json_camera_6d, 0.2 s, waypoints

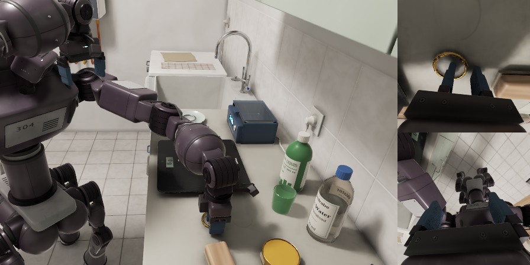R -327 -163 836, -6 87 50, -63 36 -69, 94. L 44 245 794, -5 86 50, 14 51 -85, 33. Camera 623, 6 -87 -50
{"right": {"position": [-0.327, -0.163, 0.836], "rotation": [0.778, 0.353, -0.519, -0.625, 0.356, -0.694], "gripper": 0.094}, "left": {"position": [0.044, 0.245, 0.794], "rotation": [0.989, -0.022, 0.144, 0.135, 0.507, -0.852], "gripper": 0.033}}

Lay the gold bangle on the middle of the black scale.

{"right": {"position": [-0.327, -0.163, 0.836], "rotation": [0.778, 0.353, -0.520, -0.626, 0.357, -0.694], "gripper": 0.094}, "left": {"position": [0.043, 0.252, 0.797], "rotation": [0.990, -0.026, 0.140, 0.133, 0.509, -0.850], "gripper": 0.033}}
